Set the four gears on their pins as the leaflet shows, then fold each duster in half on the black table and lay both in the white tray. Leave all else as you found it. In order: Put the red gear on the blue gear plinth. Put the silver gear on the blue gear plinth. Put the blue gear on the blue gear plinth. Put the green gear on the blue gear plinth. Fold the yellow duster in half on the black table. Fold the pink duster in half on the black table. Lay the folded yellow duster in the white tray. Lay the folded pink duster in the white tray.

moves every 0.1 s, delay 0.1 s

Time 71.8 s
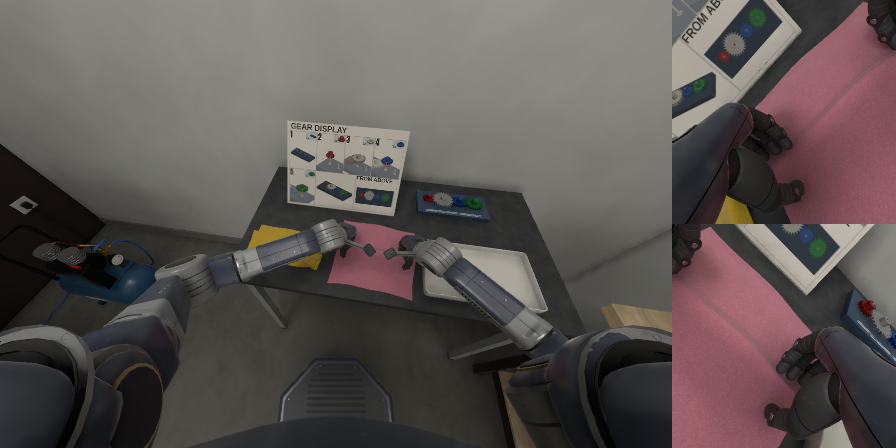C553 R555665336500600500505500600036t515521624i521572625m504572625r488573622l472575609e604614248 L508665346500600500462500407036t515479625i521428625m504427626r487427622l472425609e424611292 E500553

R499502500504500500500 L500502500503500499500
R499501500m500501500 Lm499500500
hold
Rt501500501 Lm500498500
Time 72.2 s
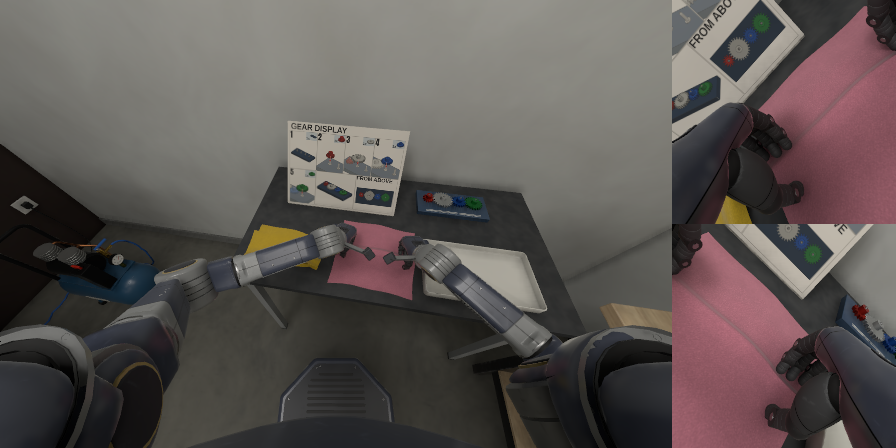C553 R554665336500600503505497600036t514521624i521572625m504572625r488573622l472575609e603614247 L508665347501600503462503408037t514480625i521428625m504429625r487427622l472425609e424611291 E500553

Rt502500501 Lt501498499
R500501500t501505500i500496500m500495500r500495500l500494500 L499502501t501493499i500505500m500505500r500505500l500505500
R500501501t501506500 L499501502t501494500m500505500
R501501502i500496500m500495500r500495500l500494500 L500500503t501499500i500505500m500505500r500505500l500505500
R501501503501500499500t501502500i500496500m500495500r500495500l500495500 L500500504i500505500m500505500r500505500l500505500
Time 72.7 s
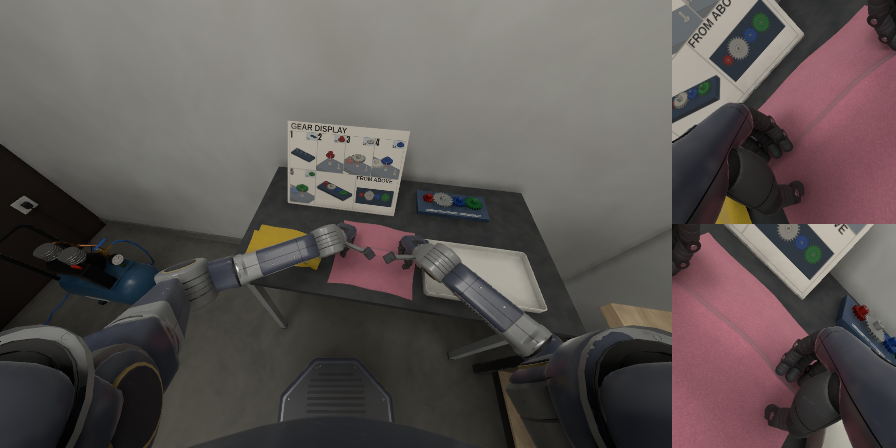C553 R554665337500600503505497600032t514522625i521568625m504568625r488568622l472570609e603614248 L508665347500600503462503408032t515479625i521432625m504432625r487431622l472430609e424611292 E500553

R501501504i500496500m500495500r500495500l500495500 L500501503i500505500m500505500r500505500l500505500
R501501504i500496500m500495500r500495500l500495500 L500500503501500500500t500499500i500505500m500505500r500505500l501505500
R501501503i500496500m500495500r500495500l500495500 L500500503i500505500m500505500r500505500l501505500
R501501503i500496500m500495500r500495500l500495500 L501501503i500505500m500505500r500505500l500505500
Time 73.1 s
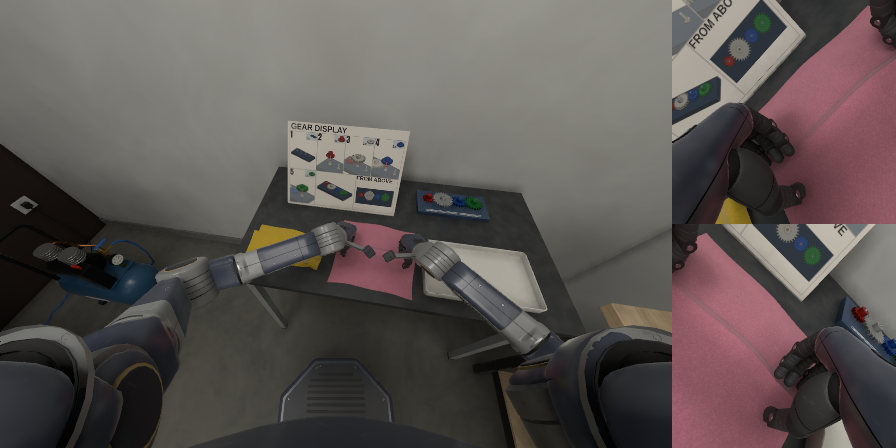C553 R555665338501600503505497600030t514518625i521564625m504562626r488562622l472564609e603614249 L508665348500600503462503408029t515482625i521438625m504438625r487437622l472436609e425611292 E500553

R502501504i500496500m500495500r500495500l501495500 L500501503i500505500m500505500r500505500l500505500
R502501504i500496500m500494500r500495500l501495500e502497504 L500501504i500505500m500505500r500505500l500505500
R501501503i500496500m500494500r500495500l500495500 L500501504i500505500m500505500r500505500l500505500
R500501503i500495500m500494499r500495500l500496500 L500501504i500506500m500505500r500505500l500505500
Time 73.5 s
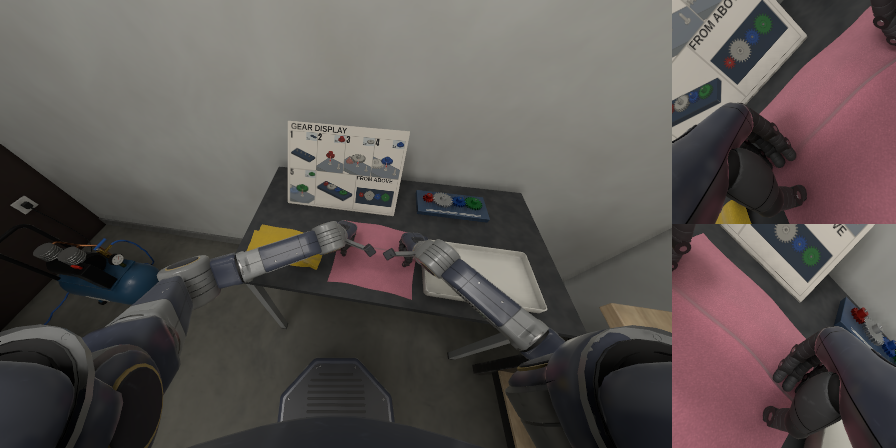C553 R555665340501600503505497600023t515519625i521559625m504555626r487556622l473557609e604614250 L509665350500600503462503408026t515485625i521444626m504444625r487444622l472442609e426610293 E500553

R501501503i500495500m500494499r500495500l500496500 L500501504i500506500m500505500r500505500l500505500
R501501503i500495500m500495500r500495500l500495500 L500501504i500506499m500505500r500505500l500505500
R501501504i500495500m500496500r500495500l500495500 L500501504i500505499m500505500r500506500l500505500
R501501504i500495499 L500501504t500487499i500503499m500501499
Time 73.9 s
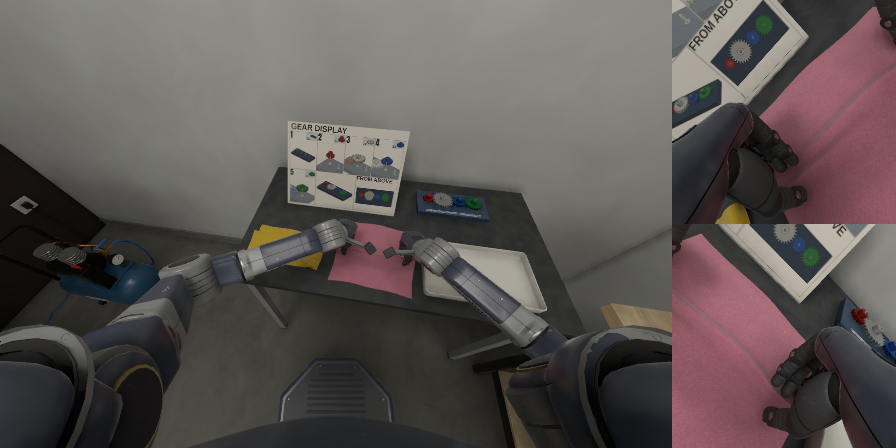C553 R555665341501600503505497600018t515518625i521553626m504548625r487550622l472552609e604614252 L509665351500600503462503408019t515485625i521452625m504451626r487450622l472448609e426610294 E500553

R501501504i500494499 L500501504t500481498i500504499m500502499
R501501503t501514498i500498499 L500501503t501478497i499505498m500503499
R501501503t501518497i500498499m500498499 L500501503t501482497m500504499
R501501503t501522496i499496499m500497499 L500500503t501488497m500504499
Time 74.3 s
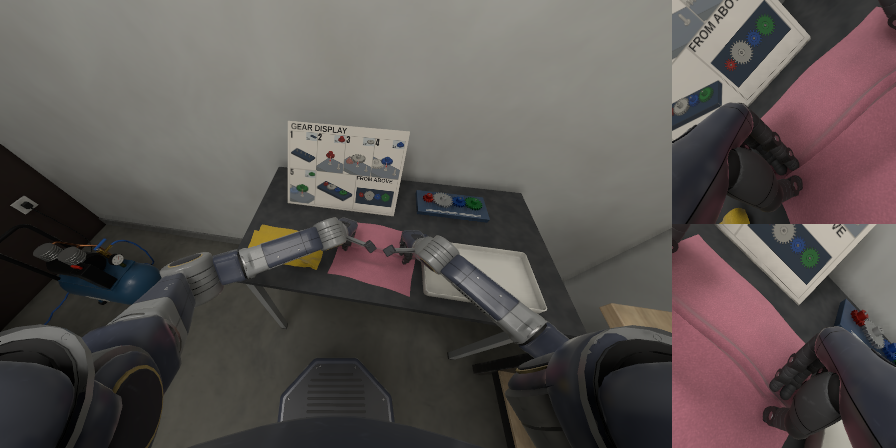C553 R556665342501600503505497600009t515523625i521548624m504547625r487547622l472549609e604613252 L509665352500600503462503408001t515470624i521456623m504454625r487453622l472451609e427610294 E500553

R501500502t501514497 L500500502t501489497
R500500501t501510498i500496499
R500501500t501510498i500495498
hold
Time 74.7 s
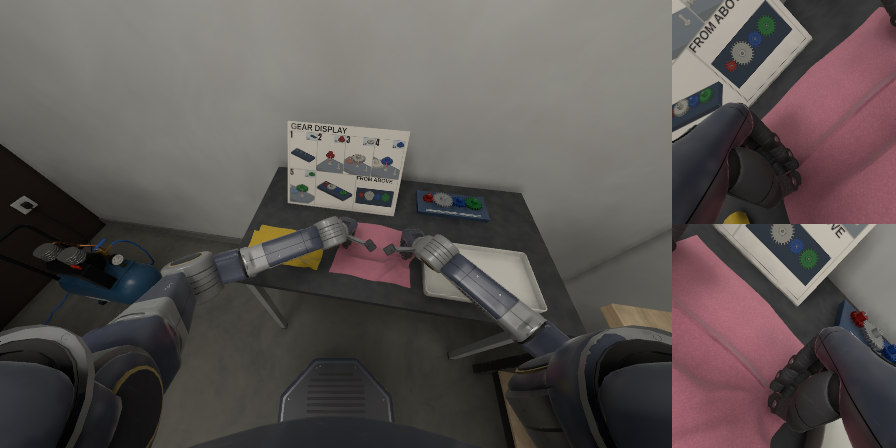C553 R556665343501600504505496600000t516533624i521548625m504545625r487547622l472549609e603613253 L509665353500600503462503408000t516469624i520455624m504456624r487453622l472451609e427609294 E500553

Ri499494498 Li500504498
Rt500510497
hold
L500499500
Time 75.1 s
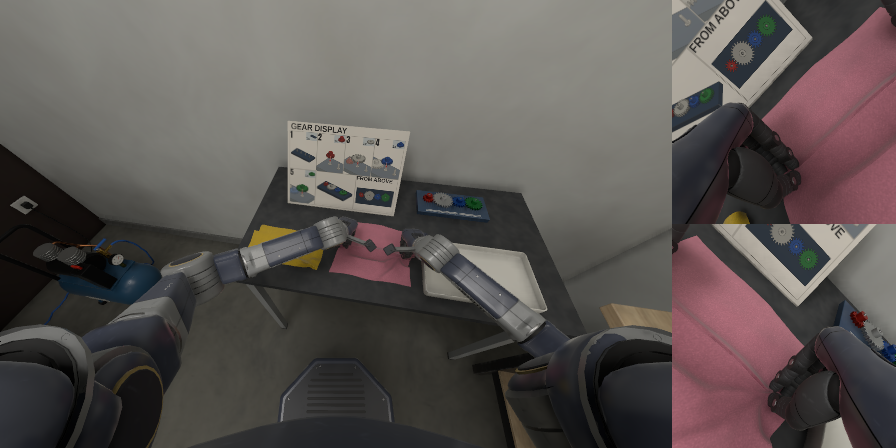C553 R556665343501600504505496600000t516533624i521547625m504545625r487547622l472549609e603613253 L509665353500600503462503408000t516468624i521455624m504456624r487453622l472451609e427609294 E500553

R500501499
hold
R500496500 L500495499
R500488500 L500487500501500500500e498494505
R500478501502500500500 L500478501502500499500e497491507
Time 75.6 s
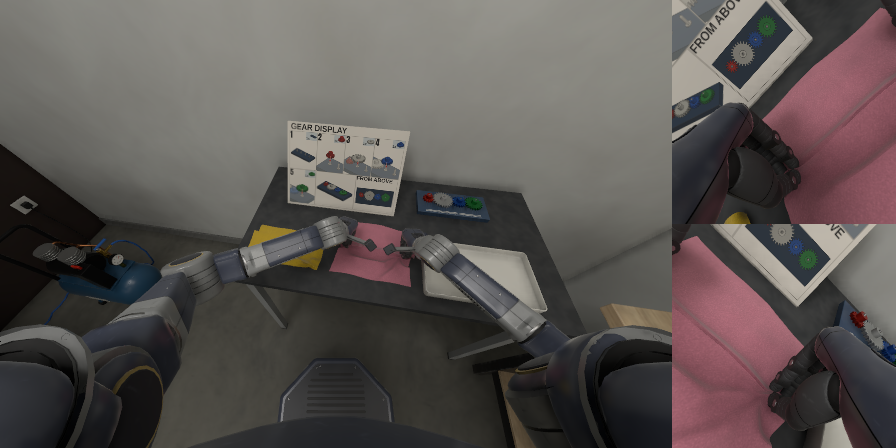C553 R556664343501600504505496600000t516533624i521547625m504545625r487547622l472549609e604613253 L510663353500600504462503408000t516468623i521455624m504456624r487453622l472451609e427608295 E500553

R500468501 L500469501502500499500e497490507
R499464501502500499500 L500465501502500500500t500491498e498489508
R499466502502500499500 L501466502502500500500e499488509
R499476501502500500500 L501475501502500500500e499491507
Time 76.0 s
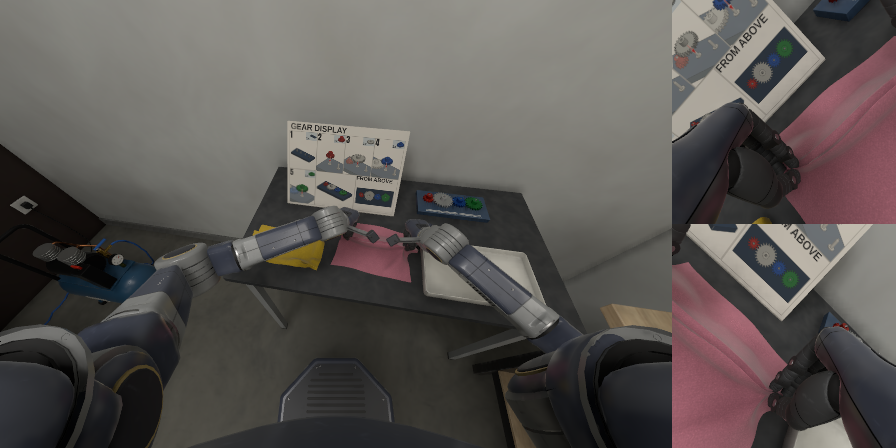C553 R556650344502600507505493600000t516533624i521547625m504545625r487547622l472549609e607609256 L510650354501600507462507408000t516467624i521454624m504456624r487453622l472451609e425604298 E500553

R499489500 L500489500
hold
hold
L499499499
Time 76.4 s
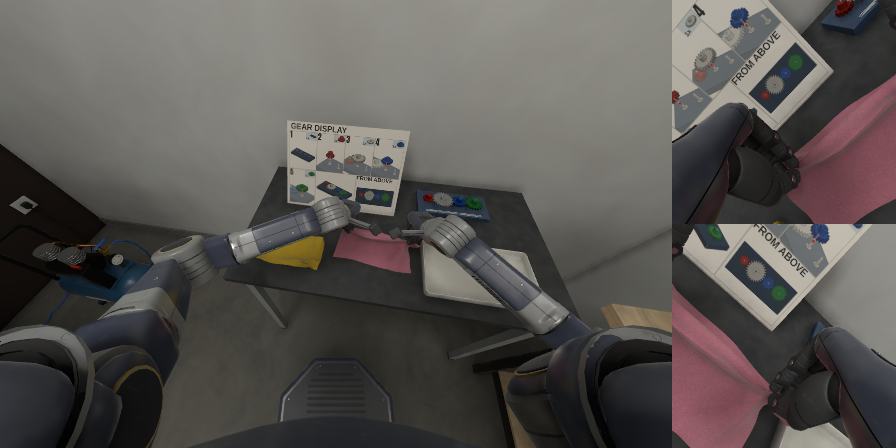C553 R556646344501600508505492600000t516533624i521547625m504545625r487547622l472549609e607608256 L510645354501600508462508408000t516467624i521454624m504456624r487453622l472451609e425602299 E500553

hold
hold
L498500499
hold
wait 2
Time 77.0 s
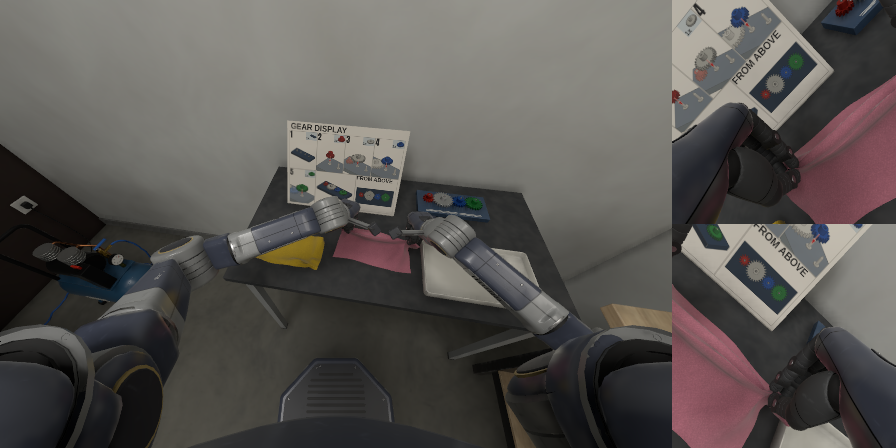C553 R556646344501600508505492600000t516533624i521547625m504545625r487547622l472549609e607608256 L510645354501600508462508408000t516467624i521454624m504456624r487453622l472451609e425603299 E500553

hold
R500489507502500499500 L500489507502500499500
R501478515504500499500 L501478515504500499500
R502471521505500499500e503487521 L501471521505500499500
R502470524506500498500e503486522 L501470523506500498500
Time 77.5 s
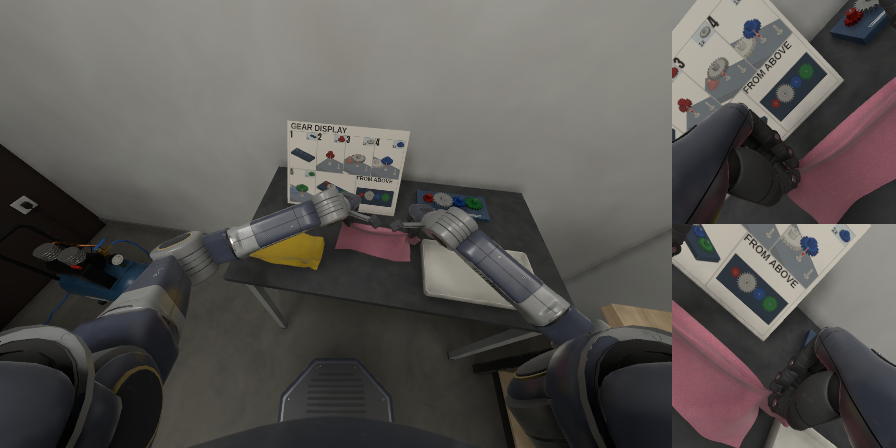C553 R557638351503599513505487599000t516533624i521547625m504545625r487547622l472549609e608605262 L510638361502599513462513408000t516467624i521454624m504456624r487453622l472451609e426599301 E500553

R500484518505500499500 L501484518
R498503507502500500500 L499503508
R496517491495500501500 L496517492496500501500
R494523477489500502500 L494523477490500503500e498505496
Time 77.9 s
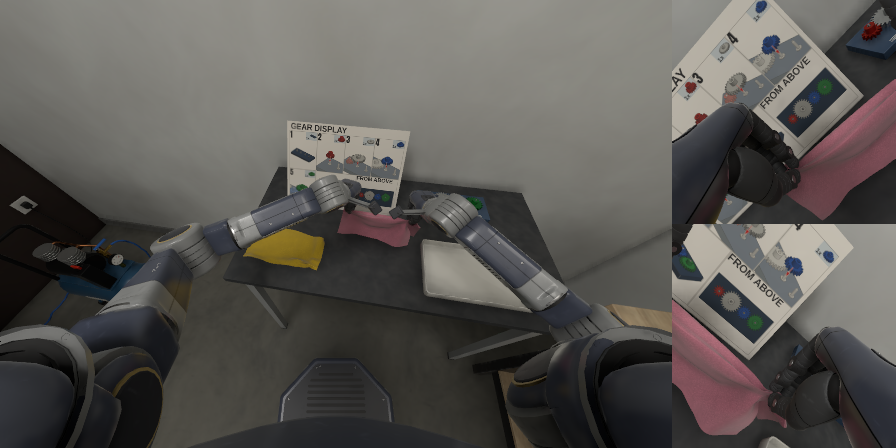C553 R556637354503599513504487599000t516533624i521547625m504545625r487547622l472549609e607605264 L510637364503599513462513408000t516467624i521454624m504456624r487453622l472451609e426598302 E500553

R494523470486500503500 L493523470486500503500e498504497
R493522468485500504500 L492522468485500503500e498505497
R492522468484500503500 L492522468484500504500e499506496
R492522468484500503500 L492522468484500504500e501506496
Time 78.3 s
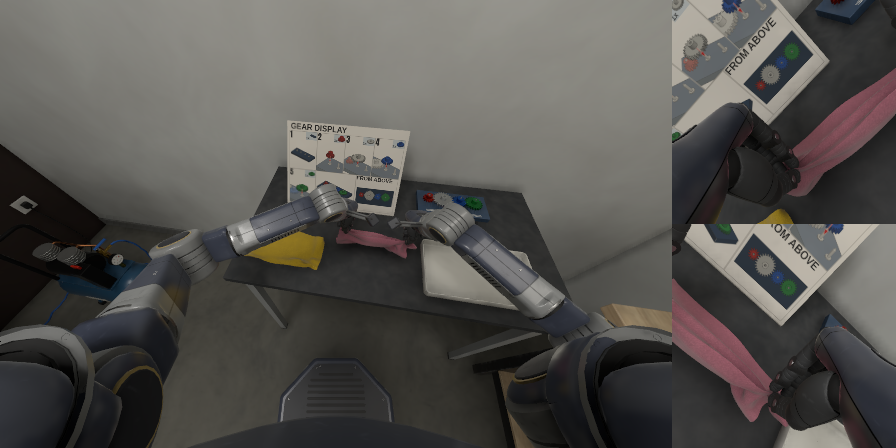C553 R553648340498600491505509599000t516533624i521547625m504545625r487547622l472549609e607607262 L507647350498600491462491408000t516467624i521454624m504456624r487453622l472451609e425601300 E500553

R493521470486500503500 L493522470486500503500e500507495
R494520473488500503500 L493521472488500503500e500507494
R495518477490500502500 L494518477490500502500e500507495
R496515482492500501500 L496515482492500502500
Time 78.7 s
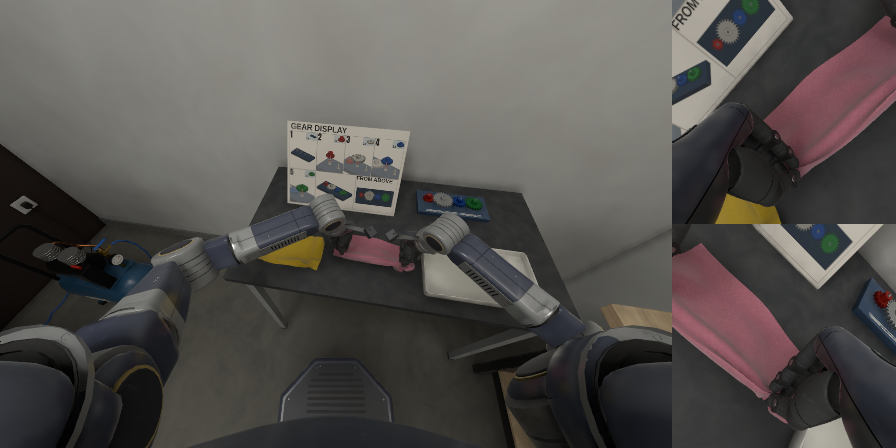C553 R550657327494596472504528596000t515533624i521547625m504545625r487547622l472549609e606609258 L504657338494596472463472411000t516467624i521454624m504456624r487453622l472451609e425604298 E500553

R497508490 L497508490
R499502496
hold
L500499499
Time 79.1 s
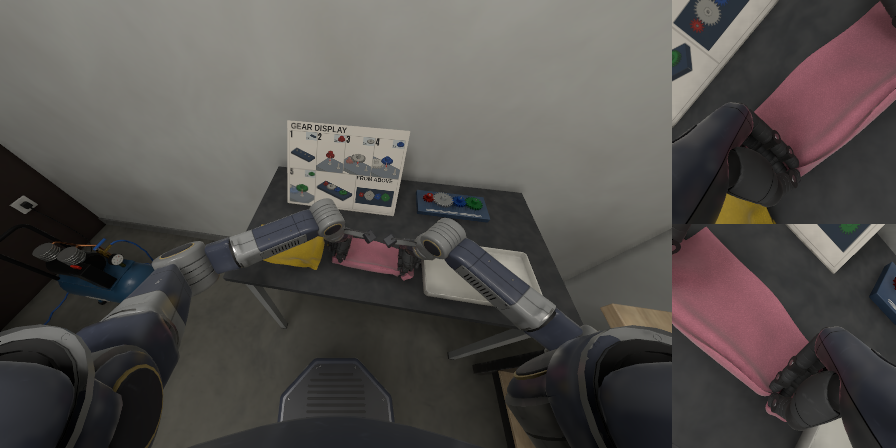C553 R550659325493595469504532595000t515533624i521547625m504545625r487547622l472549609e605610258 L504659335493595469463468413000t516467624i521454624m504456624r487453622l472451609e425605297 E500553

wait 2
L499500499
R500501498t500508498i500498499m500502500r500503500l499503501 L498501498t500495498i499502499m500497500r500497500l499497500
R500502496t500498500i501513503m499514502r500508500l498512502 L497502496t499503500i500489502m500486502r500488501l498489501
R499503494t500489501i501523502m500522502r498527502l499523501 L497503494t499512501i500476502m499476502r499479502l499478501
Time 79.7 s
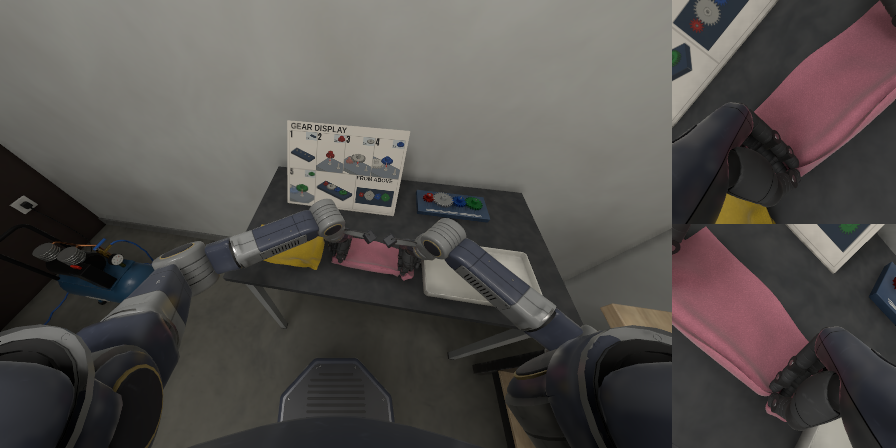C553 R550659324493595469504532595000t515533624i521547625m504546625r487549622l472551610e605610257 L503659335493595469463468413000t516466623i521453624m504454624r487452622l472449609e424605296 E500553

R498503493t500486500i500526500m500522500r500520500 L498503493t499514501i500475501m500474502r500480500l501477500
R498502491i500518498r501512499l502514498e502498496 L498502491m501483500r501488499
R498500490m500509499r501506498l502508499 L497501490t500505500i500492499m501492499r501491499l502492499
R497498489502499500500t500498500 L497499490502500499500
